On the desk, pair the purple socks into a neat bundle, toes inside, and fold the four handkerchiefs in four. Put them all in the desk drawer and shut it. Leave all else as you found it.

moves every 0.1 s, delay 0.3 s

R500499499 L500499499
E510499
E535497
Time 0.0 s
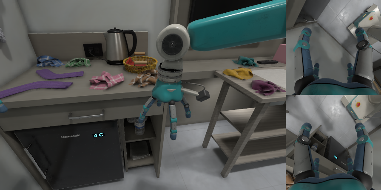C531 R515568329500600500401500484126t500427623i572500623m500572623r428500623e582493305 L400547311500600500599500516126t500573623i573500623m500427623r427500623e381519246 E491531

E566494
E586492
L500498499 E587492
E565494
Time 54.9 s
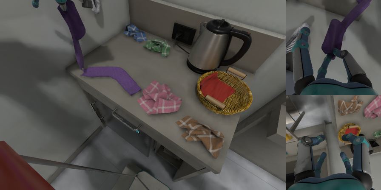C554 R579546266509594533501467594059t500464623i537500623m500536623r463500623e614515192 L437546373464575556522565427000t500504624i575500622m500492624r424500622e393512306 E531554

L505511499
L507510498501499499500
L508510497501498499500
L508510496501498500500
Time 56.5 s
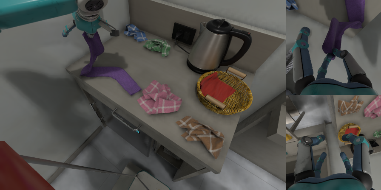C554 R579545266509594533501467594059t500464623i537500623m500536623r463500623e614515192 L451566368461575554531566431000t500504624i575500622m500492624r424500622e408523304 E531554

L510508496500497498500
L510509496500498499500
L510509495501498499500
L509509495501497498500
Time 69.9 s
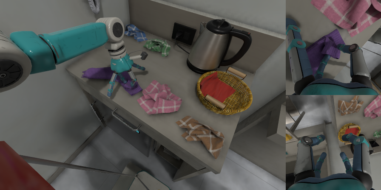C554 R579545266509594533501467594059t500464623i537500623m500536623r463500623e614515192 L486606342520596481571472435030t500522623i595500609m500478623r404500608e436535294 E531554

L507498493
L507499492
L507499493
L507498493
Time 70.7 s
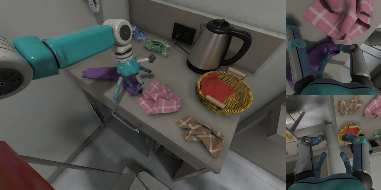C554 R579545266509594533501467594059t500464623i537500623m500536623r463500623e614515192 L493605336520596481571472435030t500522623i595500609m500478623r404500608e438536291 E531554

L506499493
L506500494
L504500495
L503499496
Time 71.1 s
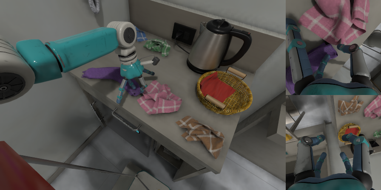C554 R579545266509594533501467594059t500464623i537500623m500536623r463500623e614515192 L496605333520596481571473435030t500522623i595500609m500478623r404500608e439537289 E531554

hold
hold
hold
hold
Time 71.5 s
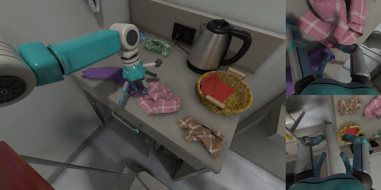C554 R579545266509594533501467594059t500464623i537500623m500536623r463500623e614515192 L498606331520596481571472435030t500522623i595500609m500478623r404500608e440537288 E531554

hold
L499499500
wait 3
L498492501502502501500t500509500m500492500
L496484502503505502500t500510500m500490500
L494477503505508502500
L492474504506510502500
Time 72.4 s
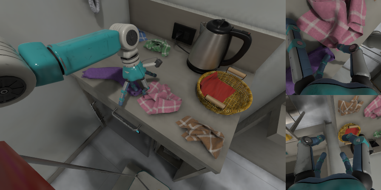C554 R579545266509594533501467594059t500464623i537500623m500536623r463500623e614515192 L498606331520596481571472435030t500522623i595500609m500478623r404500608e440537288 E531554

L490480505505512502500m500498500
L489488506504514502500
L489494507503514501500
L489497507502515500500
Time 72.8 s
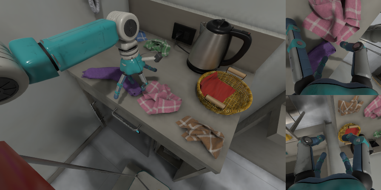C554 R579545266509594533501467594059t500464623i537500623m500536623r463500623e614515192 L495597333515598486564480426049t500531623i595500609m500469623r404500608e436537289 E531554

L488498507502515500500
L488498507502515500500
L488498507501515500500
L487499508501515500500
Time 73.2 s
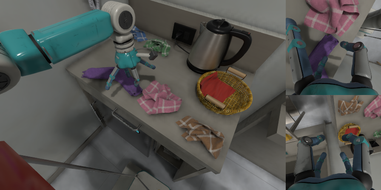C554 R579545266509594533501467594059t500464623i537500623m500536623r463500623e614515192 L491594336511599488549484415050t500531623i595500609m500468623r404500608e432536292 E531554

L487499508501515499500
L487498508502515500500
L487498508502515500500
L487498508501515500500
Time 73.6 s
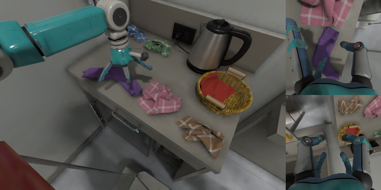C554 R579545266509594533501467594059t500464623i537500623m500536623r463500623e614515192 L485594339509599488528486405050t500531623i595500609m500468623r404500608e428534296 E531554

L487498508501515500500
L487498508502515500500
L486498508502515499500
L486499508501515499500
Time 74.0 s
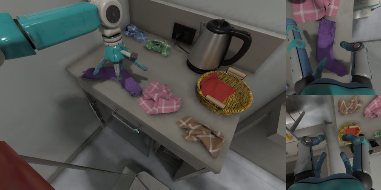C554 R579545266509594533501467594059t500464623i537500623m500536623r463500623e614515192 L479594344506599489502489401050t500531623i595500609m500468623r404500608e424531299 E531554

L486499507501515500500
L487498508502515500500
L487498508502515500500
L486499508501515500500
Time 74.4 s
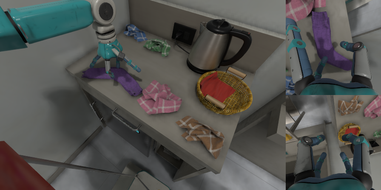C554 R579545266509594533501467594059t500464623i537500623m500536623r463500623e614515192 L473593347505599490479491403050t500531623i595500609m500468623r404500608e420529302 E531554

L486499507501515500500
L487498507502515500500
L487498508502515500500
L486499508501515500500
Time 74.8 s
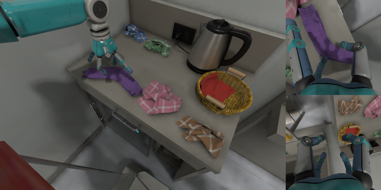C554 R579545266509594533501467594059t500464623i537500623m500536623r463500623e614515192 L467593351502600492457493410050t500531623i595500609m500468623r404500608e416526304 E531554

L487499507501515500500
L487498507502515499500
L487498508502515499500
L487499507502515500500
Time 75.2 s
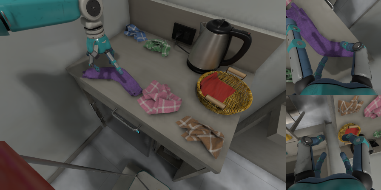C554 R579545266509594533501467594059t500464623i537500623m500536623r463500623e614515192 L461593355501600493437495422050t500531623i595500609m500468623r404500608e413523306 E531554

L487499507502515500500
L487499507501515500500
L487499506501515500500
L488498506502515500500
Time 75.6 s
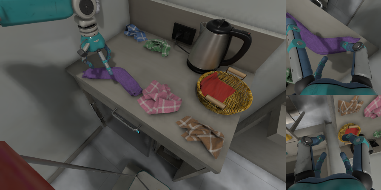C554 R579545266509594533501467594059t500464623i537500623m500536623r463500623e614515192 L455593358500600496421498439050t500531623i595500609m500468623r404500608e409520307 E531554

L488498506502515500500
L488499506501515500500
L488502505501516500500
L489504505501515500500
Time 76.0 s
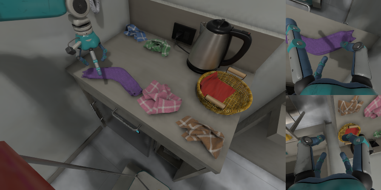C554 R579545266509594533501467594059t500464623i537500623m500536623r463500623e614515192 L450593361500600499409499459050t500531623i595500609m500468623r404500608e406518308 E531554

L489510504500514500500
L491516504500513500500
L494516503500510500500
L495512502501507500500
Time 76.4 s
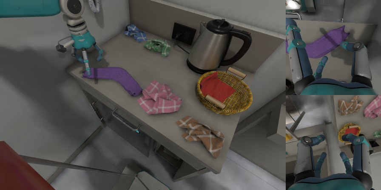C554 R579545266509594533501467594059t500464623i537500623m500536623r463500623e614515192 L445594364500600500402500481050t500531623i595500609m500468623r404500608e404516309 E531554

L497506500
L499501499500501500500
hold
hold
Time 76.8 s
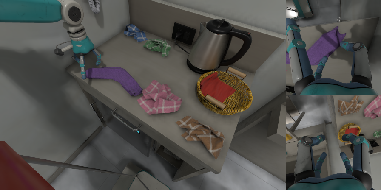C554 R579545266509594533501467594059t500464623i537500623m500536623r463500623e614515192 L442601366500600500400500497050t500531623i595500609m500468623r404500608e406517310 E531554

hold
hold
hold
L500499499
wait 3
L501500498
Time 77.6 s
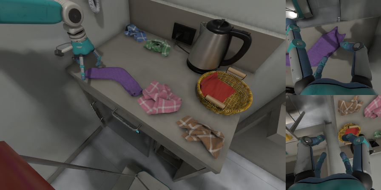C554 R579545266509594533501467594059t500464623i537500623m500536623r463500623e614515192 L441602366500600500400500498050t500531623i595500609m500468623r404500608e407517310 E531554

L502503497500501500500
L503505495
L503505495500501499500
L503506494500502499500
L503506494
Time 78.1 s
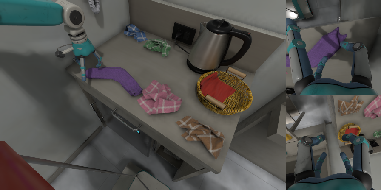C554 R579545266509594533501467594059t500464623i537500623m500536623r463500623e614515192 L442603365500600500400500499050t500531623i595500609m500468623r404500608e407517309 E531554

L503505495500501500500
L502504496
hold
L500499499
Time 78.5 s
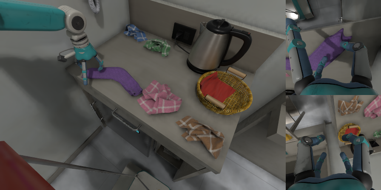C554 R579545266509594533501467594059t500464623i537500623m500536623r463500623e614515192 L444606363500600500400500501050t500531623i595500609m500468623r404500608e408519308 E531554

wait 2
L500499500
L500500500
L500501500
L500502499
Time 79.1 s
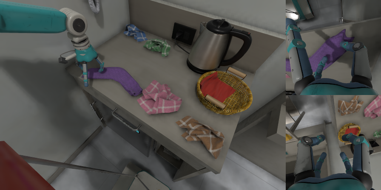C554 R579545266509594533501467594059t500464623i537500623m500536623r463500623e614515192 L444607362500600500400500501050t500531623i595500609m500468623r404500608e408520308 E531554

L500502499
L500502499
L500502500
L500502500
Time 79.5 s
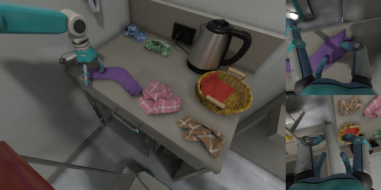C554 R579545266509594533501467594059t500464623i537500623m500536623r463500623e614515192 L444608362500600500400500501050t500531623i595500609m500468623r404500608e409520308 E531554

L500501499
L500501499
L499502499
L499502500
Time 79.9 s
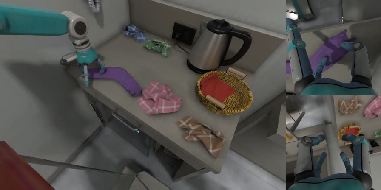C554 R579545266509594533501467594059t500464623i537500623m500536623r463500623e614515192 L444610362500600500400500501050t500531623i595500609m500468623r404500608e410520308 E531554

L500502500
hold
hold
Lt500496500m500504500
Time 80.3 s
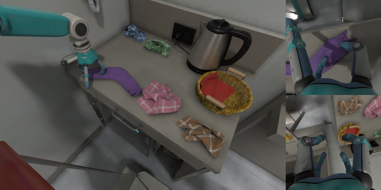C554 R579545266509594533501467594059t500464623i537500623m500536623r463500623e614515192 L444611362500600500400500501050t500531623i595500609m500468623r404500608e411521308 E531554

L499500499t500495500m500505500
L499501499
Lt500495500m500505500
Lt500496500m500505500
L500502499t500496500
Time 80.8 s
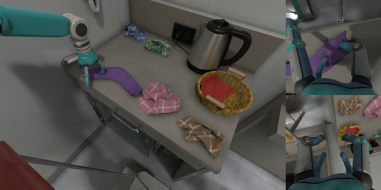C554 R579545266509594533501467594059t500464623i537500623m500536623r463500623e614515192 L444611362500600500400500501045t500529623i595500609m500471623r404500608e411521308 E531554

Lt500496500m500504500
L499501499t500496501m500504501
Lt500497501m500504501
L499502499t500496500m500504500
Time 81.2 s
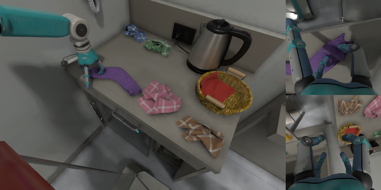C554 R579545266509594533501467594059t500464623i537500623m500536623r463500623e614515192 L444611362500600500400500501034t500523623i595500609m500476623r404500608e412521308 E531554

Lt500495500m500505500
Lm500505500
L499501498t500497501
Lt500497501m500504501
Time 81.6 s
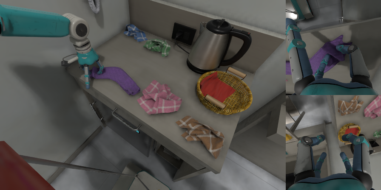C554 R579545266509594533501467594059t500464623i537500623m500536623r463500623e614515192 L444611362500600500400500501024t500518623i595500609m500481623r404500608e412521308 E531554

L499502499t500496501m500504501
Lt500496500m500504500
Lt500496500m500505500
Lt500495500m500505500
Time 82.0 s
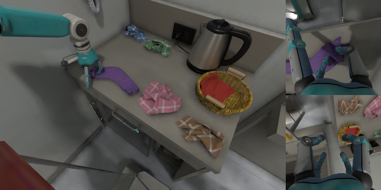C554 R579545266509594533501467594059t500464623i537500623m500536623r463500623e614515192 L444611362500600500400500501014t500513623i595500609m500485623r404500608e411521308 E531554

Lm500505500
L499502498t500497499m500505498
L499502498t500492496i499500501m500512494r501500501
Lt500487492i496500503m500518489r503500503
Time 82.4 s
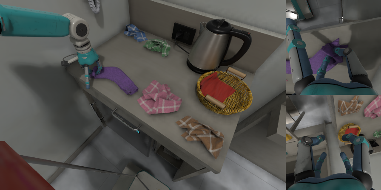C554 R579545266509594533501467594059t500464623i537500623m500536623r463500623e614515192 L444611362501600500400501501006t500509623i595500609m500489623r404500608e412521308 E531554

Li493500505m500519488r505500504
Lm500519489r505500504
Li495500504r505500504
Li494500504r505500504
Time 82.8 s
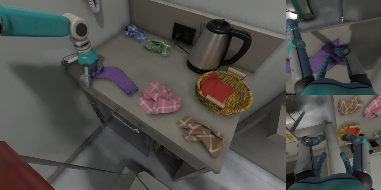C554 R579545266509594533501467594059t500464623i537500623m500536623r463500623e614515192 L444611362501600500400500501003t500507623i593500611m500490624r406500610e411521308 E531554

Lr506500504
Li494500504r506500504
Li494500503r506500504
Li494500503r506500503
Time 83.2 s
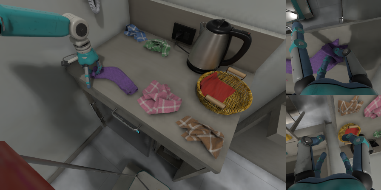C554 R579545266509594533501467594059t500464623i537500623m500536623r463500623e614515192 L444611362501600500400501501003t500507623i586500616m500491624r411500614e411521308 E531554

Li496500502r506500503
Li496500502r506500503
hold
Li497500501r504500502
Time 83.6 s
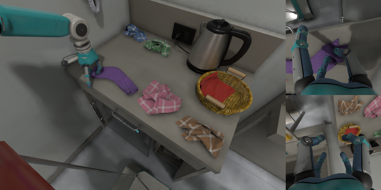C554 R579545266509594533501467594059t500464623i537500623m500536623r463500623e614515192 L444611362501600500400501501003t500507623i579500620m500491624r420500619e411521308 E531554

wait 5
L499502498
hold
hold
R500500500
R500502500e499505500 Le499503500
R499506500e498510500 L499501498e496506500
R499510500e498514500 Le493509500
R500513500e499517500 Le491511500
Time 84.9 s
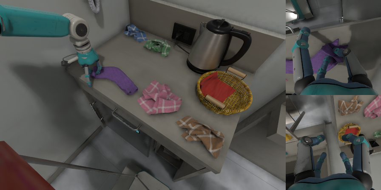C554 R579546266509594533501467594059t500464623i537500623m500536623r463500623e614515192 L444611362501600501400501501003t500507623i575500622m500491623r425500622e411521308 E531554

R500516500e499519500 L499501498499500500500e489513501
R499516500e499520501 Le490513501
R499517500e499520500 Le490513501
R500518500e499521500 Le491514501
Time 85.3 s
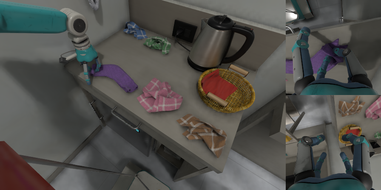C555 R579551267510594532502467594059t500464623i537500623m500536623r463500623e614521192 L446611363500600501400500502003t500507623i575500622m500491623r425500622e409524310 E531554

R500517500e499520500 L499502499e491513501
R500515500e499518500 Le493512501
R500511500e499514500 Le495510500
R499509500e499511500 Le497508500
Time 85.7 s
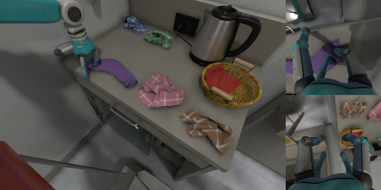C555 R577547268509594533502467594059t500464623i537500623m500536623r463500623e611518193 L443599363501600500400501502003t500507623i575500622m500491623r425500622e402518310 E531554

R499505500e499507500
Re499504499
hold
hold
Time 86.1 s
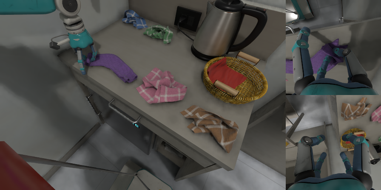C555 R578546266510594532503467594059t500464623i537500623m500536623r463500623e611518191 L445592364500600500400500503003t500507623i575500622m500491623r425500622e400515311 E531554

L500498499500500502500
L501497499500500504500
L503495499500501506500
R500499499 L504491499500501508500
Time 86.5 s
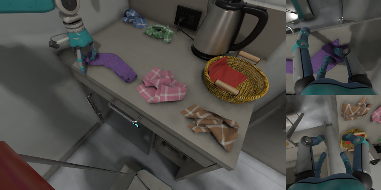C555 R578547266510594533502467594059t500464623i537500623m500536623r463500623e611520191 L444593362501600500400501502003t500507623i575500622m500491623r425500622e400516310 E531554

L505489500500500509500
L506490500500500510500
L507492500501501510500
L507494500501501511500
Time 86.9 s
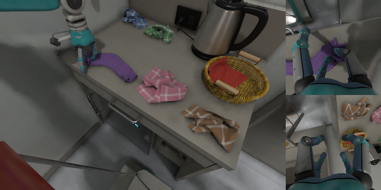C555 R578547266510594532502467594059t500464623i537500623m500536623r463500623e611520191 L445591362492600500400492503003t500507623i575500622m500491623r425500622e402516312 E531554

L507495499500502511500
L508495499500502511500
L509496499501502511500
L509496499501503511500
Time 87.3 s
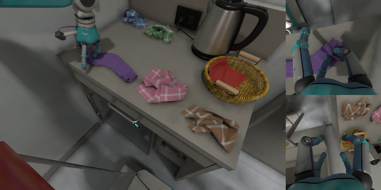C555 R578547266510594533502467594059t500464623i537500623m500536623r463500623e611520191 L448588362476597501403476503003t500508624i575500622m500491623r425500622e408515315 E531554

L509497499501503511500
L509498499501502511500
L509499499501502511500
L509499499501503511500
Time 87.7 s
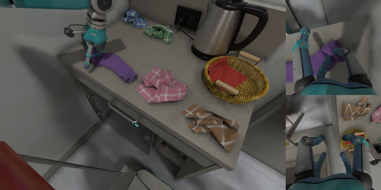C555 R578547266510594532502467594059t500464623i537500623m500536623r463500623e611520191 L451586362460592503409460506003t500508624i575500622m500492623r425500622e417515318 E531554

L509502498501503511500t500486492
L509504498501503511500
L509504499502503510500
L508505499502503509500
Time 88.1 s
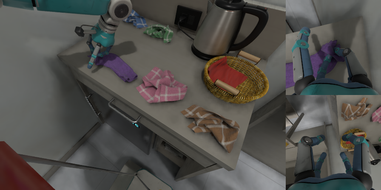C555 R578548266510594532502467594059t500464623i537500623m500536623r463500623e611520191 L455586362445584506417445509003t500508624i575500622m500492623r425500622e428516320 E531554

L506505499501503507500
L505503499500502505500
hold
L500500499
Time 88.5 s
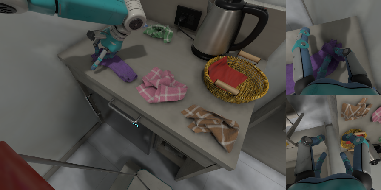C555 R578548266510594532502467594059t500464623i537500623m500536623r463500623e611520191 L458588361433574510427433511003t500509624i575500622m500492623r425500622e440517319 E531554

hold
hold
hold
hold
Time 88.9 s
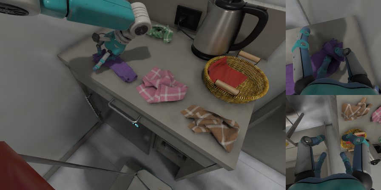C555 R578548266510594532502467594059t500464623i537500623m500536623r463500623e611520191 L460589361430571511430429512003t500509624i575500622m500492623r425500622e444518318 E531554

hold
Lt500487492i501500500m500516490r499500500
Lt500493495i508500496m500508494r493500497
Lt500503498i514500492m500497499r486500492
Lt500508499i515500490m500490500r488500493
Lt500509500i514500491m500489501r489500493
Lt500508500i510500493m500491501r490500492
Lt500503500m500496501
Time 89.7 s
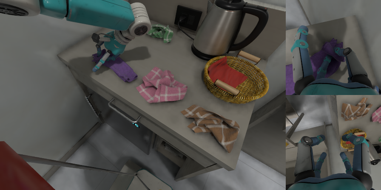C555 R578548266510594532502467594059t500464623i537500623m500536623r463500623e611520191 L460590361430571511430429512004t500510623i581500619m500492622r419500619e444518318 E531554

hold
hold
Lt500496499m500505498r497500497
Lt500493497i497500503m500510495r499500500
